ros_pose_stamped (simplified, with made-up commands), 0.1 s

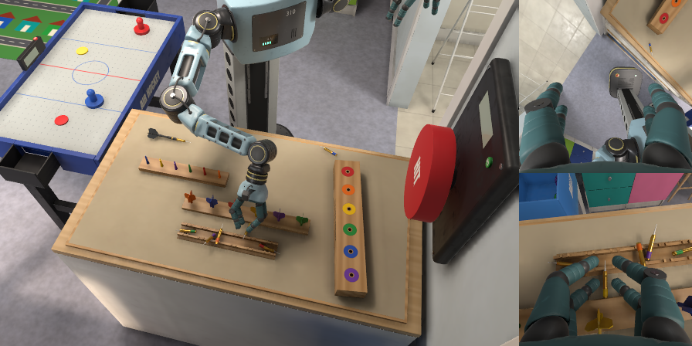R 634 -360 72, 45 -46 -77, -71 -70 0, 17, tips 19 -17 131, 19 17 131, -19 16 131, -19 -16 131. L 400 281 439, 0 0 -100, 0 -100 0, 112, tips 19 66 131, 19 -66 131, -19 -66 131, -19 66 131. Base. Camera 1182 -574 1142, -53 25 -81, 43 90 0
right_pose: {position: {x: 0.6337, y: -0.3600, z: 0.0716}, orientation: {x: 0.868, y: -0.361, z: 0.315, w: 0.131}}
right_gripper: {position: 0.0170}
right_thumb: {thumb_x: 0.0186, thumb_y: -0.0165, thumb_z: 0.1312}
right_index: {index_x: 0.0186, index_y: 0.0166, index_z: 0.1312}
right_middle: {middle_x: -0.0186, middle_y: 0.0163, middle_z: 0.1308}
right_ring: {ring_x: -0.0186, ring_y: -0.0164, ring_z: 0.1309}
left_pose: {position: {x: 0.3997, y: 0.2809, z: 0.4387}, orientation: {x: 1.000, y: 0.000, z: 0.000, w: 0.001}}
left_gripper: {position: 0.1117}
left_thumb: {thumb_x: 0.0185, thumb_y: 0.0661, thumb_z: 0.1310}
left_index: {index_x: 0.0186, index_y: -0.0661, index_z: 0.1310}
left_middle: {middle_x: -0.0186, middle_y: -0.0661, middle_z: 0.1310}
left_ring: {ring_x: -0.0186, ring_y: 0.0661, ring_z: 0.1310}
base: {forward: 0.0000, left: 0.0000, turn_left: 0.000}

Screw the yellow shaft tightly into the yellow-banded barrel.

right_pose: {position: {x: 0.6339, y: -0.3596, z: 0.0669}, orientation: {x: 0.867, y: -0.361, z: 0.316, w: 0.131}}
right_gripper: {position: 0.0168}
right_thumb: {thumb_x: 0.0186, thumb_y: -0.0164, thumb_z: 0.1314}
right_index: {index_x: 0.0186, index_y: 0.0164, index_z: 0.1312}
right_middle: {middle_x: -0.0186, middle_y: 0.0158, middle_z: 0.1311}
right_ring: {ring_x: -0.0186, ring_y: -0.0161, ring_z: 0.1312}
left_pose: {position: {x: 0.3999, y: 0.2806, z: 0.4387}, orientation: {x: 1.000, y: 0.000, z: 0.000, w: 0.001}}
base: {forward: -0.0002, left: 0.0000, turn_left: 0.000}
